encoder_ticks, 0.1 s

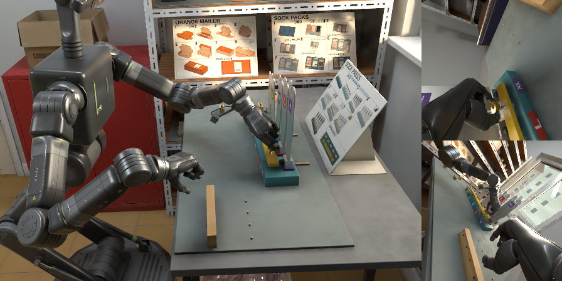R joints 5 47 24 120 91 -74 -42, 416 -314 152, 38 24 -89, 51 76 42, 22, tips 15 21 124, 15 73 126, 6 43 74, -10 40 66, -22 39 59. L joints 62 4 -46 76 30 -67 -33, 644 -32 109, 53 21 -82, -36 93 0, 13, tips 15 -27 124, 15 -65 126, 7 -44 66, -10 -42 59, -21 -41 53. Torso joints 254. Base. Camera 565 -1257 807, -9 87 -48, 100 8 -4
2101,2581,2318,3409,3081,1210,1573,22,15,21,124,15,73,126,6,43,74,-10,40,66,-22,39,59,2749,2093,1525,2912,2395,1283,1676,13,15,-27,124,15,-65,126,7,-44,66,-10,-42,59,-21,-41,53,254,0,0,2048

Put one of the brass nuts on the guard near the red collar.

2101,2581,2318,3409,3081,1209,1573,22,15,21,124,15,72,126,6,44,75,-10,41,65,-21,39,59,2748,2097,1529,2919,2401,1279,1675,0,15,-31,123,15,-59,125,7,-45,66,-10,-42,59,-21,-41,53,254,0,0,2048
